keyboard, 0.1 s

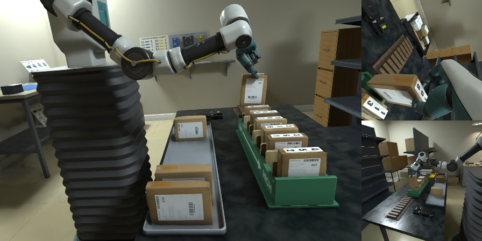R 252 119 826, 49 87 -2, 7 -2 100, 14, tips 15 27 124, 15 67 125, 6 45 63, -10 42 56, -22 42 51. Base. Camera 1093, -3 31 95, 100 9 0

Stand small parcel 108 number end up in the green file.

> d3 f9 x14
